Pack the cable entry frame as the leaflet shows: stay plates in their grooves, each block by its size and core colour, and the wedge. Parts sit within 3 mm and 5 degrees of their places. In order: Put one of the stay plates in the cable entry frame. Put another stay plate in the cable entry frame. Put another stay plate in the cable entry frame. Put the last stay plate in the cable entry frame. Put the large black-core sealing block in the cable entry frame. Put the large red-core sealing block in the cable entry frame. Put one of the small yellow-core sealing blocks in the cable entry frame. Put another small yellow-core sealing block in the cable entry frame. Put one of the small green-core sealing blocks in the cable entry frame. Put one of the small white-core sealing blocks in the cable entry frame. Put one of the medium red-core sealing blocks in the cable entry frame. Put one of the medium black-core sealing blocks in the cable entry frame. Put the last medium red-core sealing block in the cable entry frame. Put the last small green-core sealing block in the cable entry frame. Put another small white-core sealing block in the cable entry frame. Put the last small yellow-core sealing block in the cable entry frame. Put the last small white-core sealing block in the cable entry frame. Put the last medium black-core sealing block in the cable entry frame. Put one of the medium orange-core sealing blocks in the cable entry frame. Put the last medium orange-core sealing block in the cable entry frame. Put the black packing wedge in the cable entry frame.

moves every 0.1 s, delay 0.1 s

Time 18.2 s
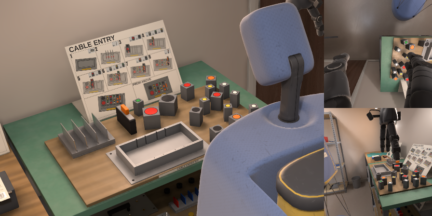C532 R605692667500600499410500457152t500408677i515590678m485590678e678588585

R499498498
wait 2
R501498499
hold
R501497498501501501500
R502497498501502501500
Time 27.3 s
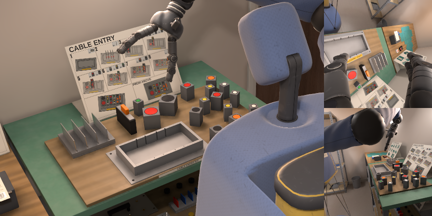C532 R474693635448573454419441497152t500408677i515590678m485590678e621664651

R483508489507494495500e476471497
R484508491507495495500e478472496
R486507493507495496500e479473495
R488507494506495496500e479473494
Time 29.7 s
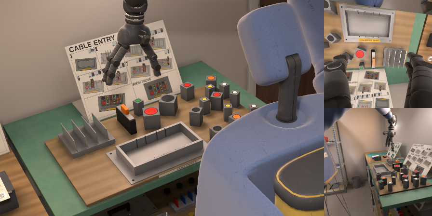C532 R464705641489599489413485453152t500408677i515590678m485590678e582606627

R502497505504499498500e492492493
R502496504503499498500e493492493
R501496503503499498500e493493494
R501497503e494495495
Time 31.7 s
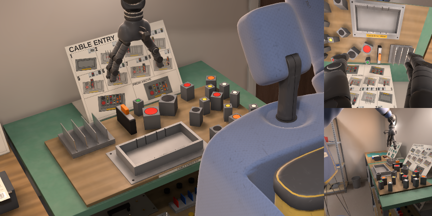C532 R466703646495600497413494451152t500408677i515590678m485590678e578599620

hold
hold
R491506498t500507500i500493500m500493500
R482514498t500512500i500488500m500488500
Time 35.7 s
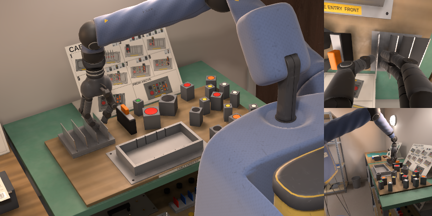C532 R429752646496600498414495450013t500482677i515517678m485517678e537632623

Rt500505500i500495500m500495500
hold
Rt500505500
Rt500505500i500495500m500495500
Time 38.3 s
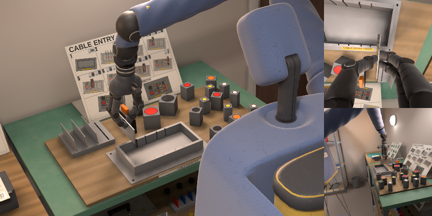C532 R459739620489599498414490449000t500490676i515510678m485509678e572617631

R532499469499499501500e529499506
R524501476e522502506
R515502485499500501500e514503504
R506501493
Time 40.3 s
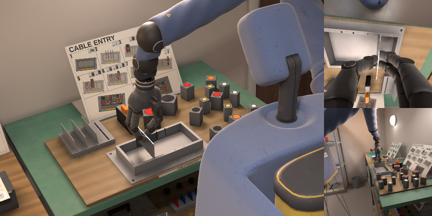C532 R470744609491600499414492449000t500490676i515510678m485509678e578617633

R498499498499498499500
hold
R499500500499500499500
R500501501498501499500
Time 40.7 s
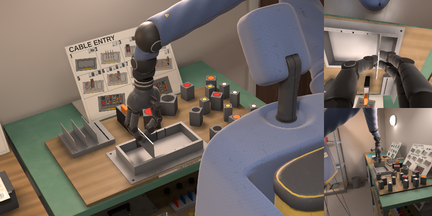C532 R470744609492600497415492448000t500490676i515510678m485509678e577618633

hold
hold
hold
R499505498
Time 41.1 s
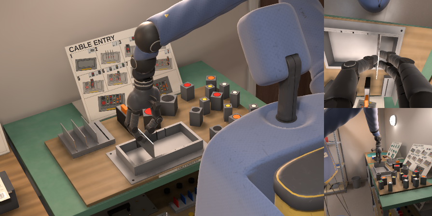C532 R470744610493600496414492449000t500490676i515510678m485509678e577619633

R499512499
R499514499e496509504
R500512499499500500500e498508504
R501508499
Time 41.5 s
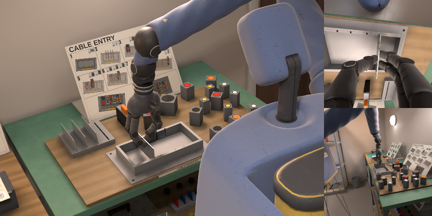C532 R470751610493600495414491449000t500490676i515510678m485509678e575622635

R501504499500500501500
R500501499500500501500
hold
hold
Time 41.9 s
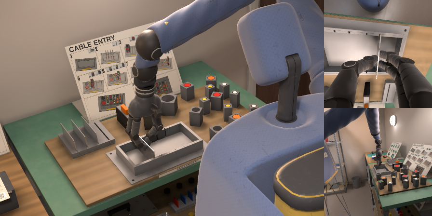C532 R470752610492600495414490449000t500490676i515510678m485509678e576623636

hold
Rt500511495i500490496m500491496
Rt500501500i500499500m500499500
Rt500499500i500501500m500501500
Rt500498500i500503500m500503500
Rt500497499i500503499m500503499
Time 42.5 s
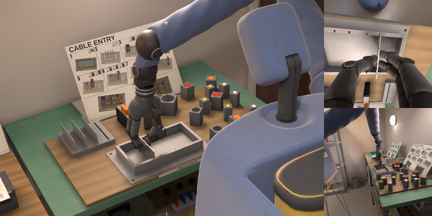C532 R470751610492600495414490449001t500488677i515512678m485511678e576623636

Rt500495499i500505499m500505499
Rt500495500i500503500m500504500
hold
hold
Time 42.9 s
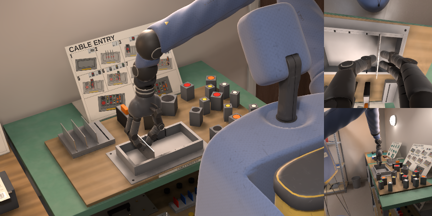C532 R470751610492600495414490449011t500483676i515516678m485516678e576623635

hold
R499489498
R497479500
R485477508
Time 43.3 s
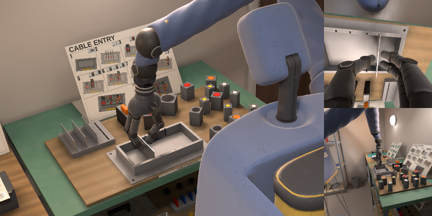C532 R469746610492600495415490449011t500482676i515516678m485516678e577621635

R470483517e478495492
R460491523501500499500e466499490
R457497526501501499500e462504491
R457499527501501499500
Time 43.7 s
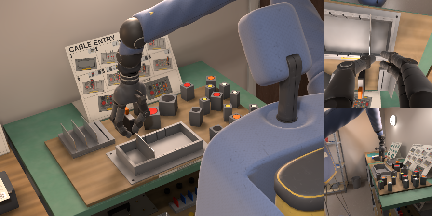C532 R452743621493600495414492450011t500482676i515516678m485516678e564620630

R457498527
R457499526
R457500526502500500500e456510485
R457500526e454509481
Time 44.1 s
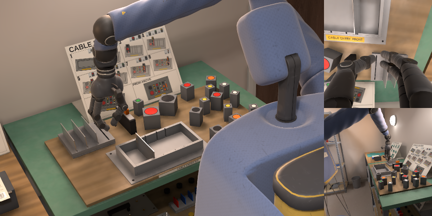C532 R435743631494600495414493449011t500482676i515516678m485516678e547624625

R459500523502501500500e455514482
R468502519502501500500
R478503514
R489501507
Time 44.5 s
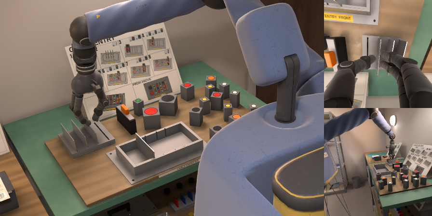C532 R420744640495600496414494450011t500482676i515516678m485516678e531628618

R497499501501500500500
hold
hold
hold
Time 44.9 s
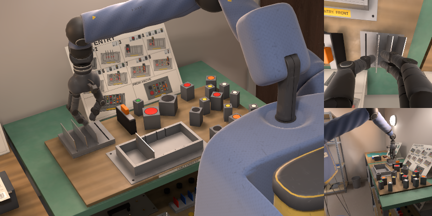C532 R420744641495600497414494450011t500482676i515516678m485516678e530629617

hold
R500500499
R500500500
hold
hold
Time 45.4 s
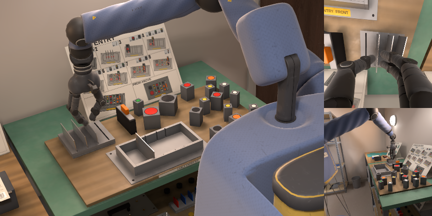C532 R420744641495600497414494450011t500482676i515516678m485516678e530629617

R500499498
hold
R500504499
R500513500501500499500
R500517500
R499514499
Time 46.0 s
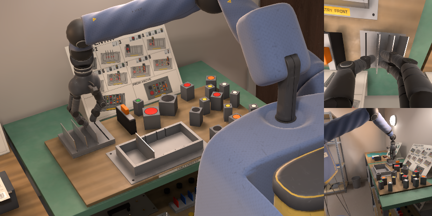C532 R420748641496600498414495450011t500482676i515516678m485516678e529632618

R500507499
hold
hold
hold
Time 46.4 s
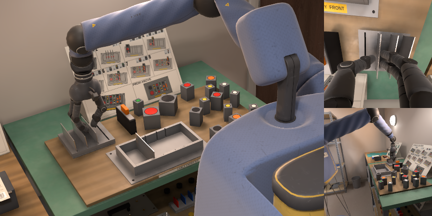C532 R420751641496600498414495450011t500482676i515516678m485516678e529633618

hold
Rt500505500i500495500m500496500
hold
Rt500505500i500495500m500496500
Rt500505500i500495500m500496500
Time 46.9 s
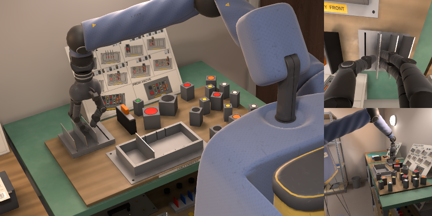C532 R420751641496600498414495450004t500487676i515512678m485513678e529633618

Rt500505500i500495500m500496500
Rt500499500i500500499m500496500
Rt500505498i500496498m500497499
Rt500514493i500489495m500491496
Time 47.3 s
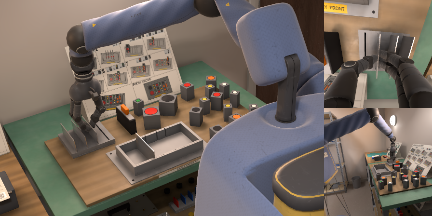C532 R420751641496600498414495450000t500488677i515511678m485510678e529633618

Rt500523489i500483493m500486493
Rt500524487i500481491m500483491
Rm500483492
hold
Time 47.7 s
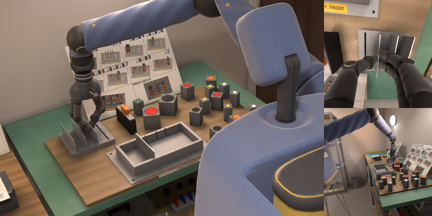C532 R420752641496600498414495450000t500490676i515510678m485509677e529633618

hold
R500496499
R500489498
R500480498
R506471496e504484495
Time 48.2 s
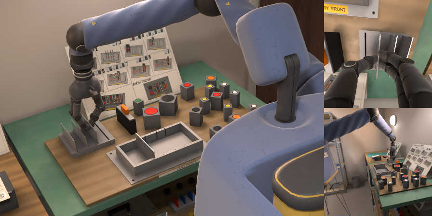C532 R420748641496600498414495450000t500490676i515510678m485509677e529631618

R515464492e516476498
R527466486500500501500e530475506
R537475481e542480513
R544485478499500502500e547485517
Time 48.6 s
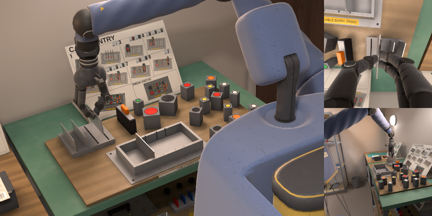C532 R431735636494600499414495450000t500490676i515510678m485509677e543619620

R546493477499500502500
R546496477
R546499476499499501500
R546500475499499501500e547497514
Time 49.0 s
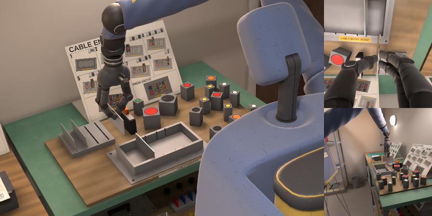C532 R451733627491600498414492450000t500490676i515510678m485509677e565615628

R547500475499500502500e546497511
R545501476e545500510
R544505477499499501500e541504510
R535510482499499501500e533507509
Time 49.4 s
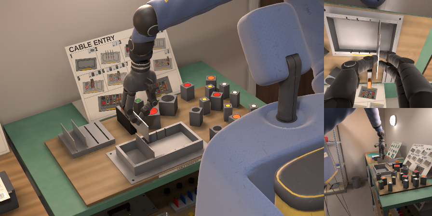C532 R471734617488599498415489449000t500490676i515510678m485509677e585614632

R522514488e519510508
R510513493e507510507
R503506496e502506504
R500500498500500500500e501503502
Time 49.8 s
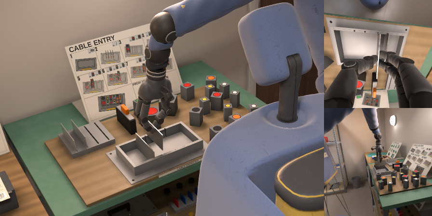C532 R478739615488599497415488449000t500490676i515510678m485509677e590617635

Re501502501
hold
hold
hold
hold
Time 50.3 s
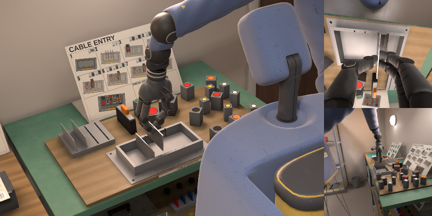C532 R478739615487599497415488449000t500490676i515510678m485509677e591617635

R499498498
hold
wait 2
R499502497502500498500
R498506496503500497500
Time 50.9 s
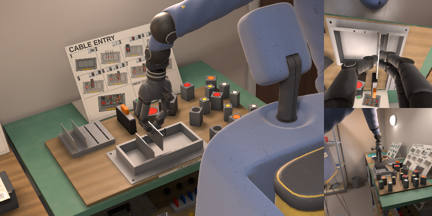C532 R478740614488599498415489449000t500490676i515510678m485509677e589616634

R498506496
R500504498502501499500
hold
R499499498500501500500
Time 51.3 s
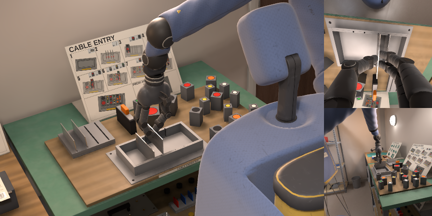C532 R478742614490600501414492449000t500490676i515510678m485509677e586616634

R499499498500502500500
R499499498
R500499498
R501500498500498500500i500482492m500483491
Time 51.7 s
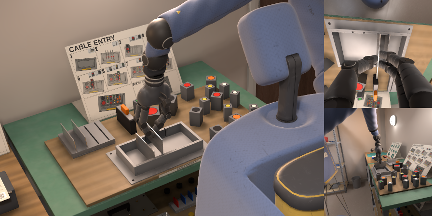C532 R478742613490600501413492451000t500490676i515510678m485509677e586617634

R501501498500499500500
R500501498499501500500
R499500498498500499500
R499500499498499499500
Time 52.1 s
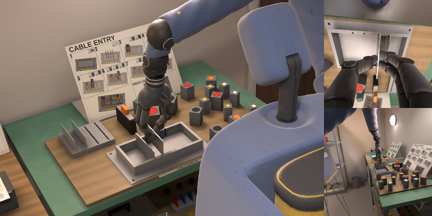C532 R478743613491600499414492450000t500490676i515510678m485509677e586618634

R498499499499498499500
R498499499
R499500500499500499500
R500501500498502499500
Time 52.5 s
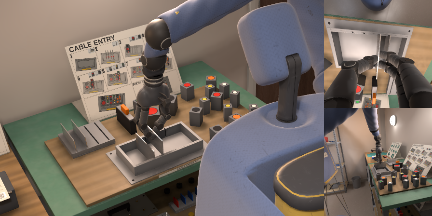C532 R478744613492600497414492449000t500490676i515510678m485509677e585618635

hold
R499500500
hold
hold
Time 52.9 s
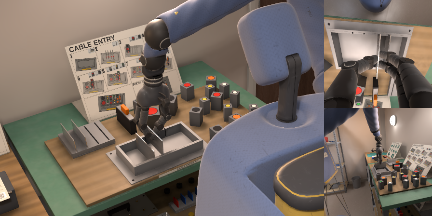C532 R477744614492600497414492450000t500490676i515510678m485510677e585619635

R499505499e498503501
R499512499e496507503
R499514499e497510505
R500511499e499510505
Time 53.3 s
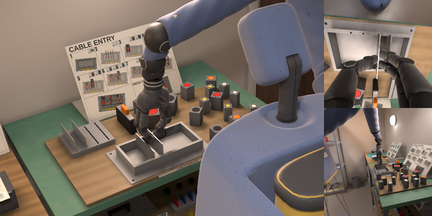C532 R477750614493600497414492450000t500490676i515510678m485510677e583621636

R501508499499500501500e502509505
R500504500
hold
hold
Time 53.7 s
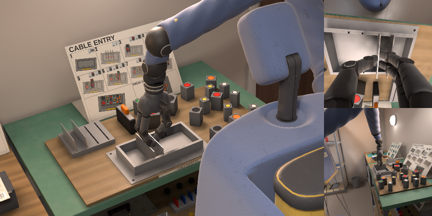C532 R477752614492600495414491451000t500490676i515510678m485510677e584623637

hold
R500499498t500511495i500491497m500491497
Rt500501500i500499500m500499500
Rt500499500i500501500m500501500
Rt500498500i500503500m500502500
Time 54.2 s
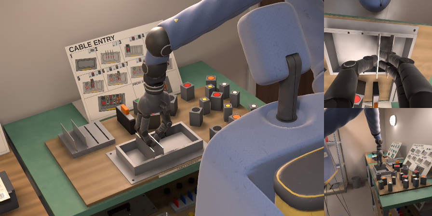C532 R478751614492600495414491451000t500489677i515511679m485511678e584623637

R499500499t500497499i500503499m500503499
Rt500495499i500505499m500505499
Rt500495500i500504500m500505500
Ri500504501
